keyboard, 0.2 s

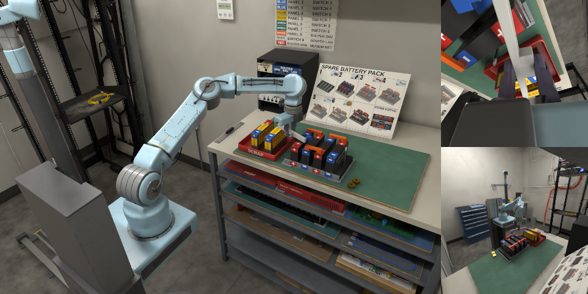R 233 670 1119, 0 100 -1, -86 -1 -52, 24. Base. Camera 836, -5 54 84, 100 9 0

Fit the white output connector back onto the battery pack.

> d26 s41 q10 x24
